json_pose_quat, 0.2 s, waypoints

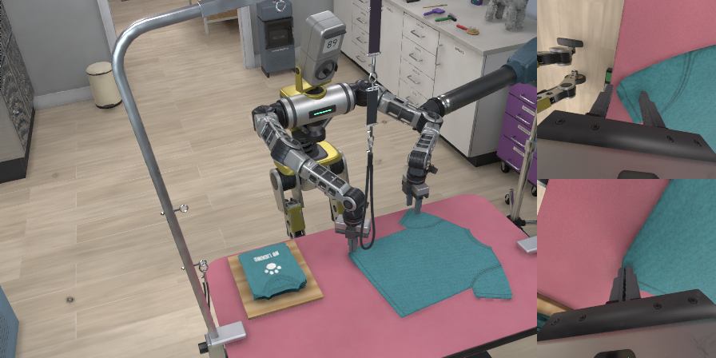R 593 -138 929, 0 1 -100, 69 73 1, 2. L 501 172 929, 0 0 -100, 100 -9 0, 46. Base. Camera 1785 -842 2189, -78 27 -57, 38 92 -8
{"right": {"position": [0.593, -0.138, 0.929], "rotation": [0.001, 0.370, 0.929, 0.004], "gripper": 0.002}, "left": {"position": [0.501, 0.172, 0.929], "rotation": [0.002, 0.740, 0.673, -0.001], "gripper": 0.046}, "base": [0.000, 0.000, 0.000]}

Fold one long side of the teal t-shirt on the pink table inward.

{"right": {"position": [0.594, -0.139, 0.929], "rotation": [0.000, 0.370, 0.929, 0.003], "gripper": 0.000}, "left": {"position": [0.501, 0.172, 0.925]}}
